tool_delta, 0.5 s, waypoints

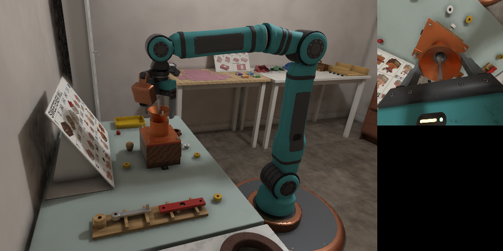R -92 324 871, 0 100 0, 90 0 -44, 91. Base. Camera 506, 2 39 92, 100 -4 0

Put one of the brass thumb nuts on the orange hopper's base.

R500500495500500500519
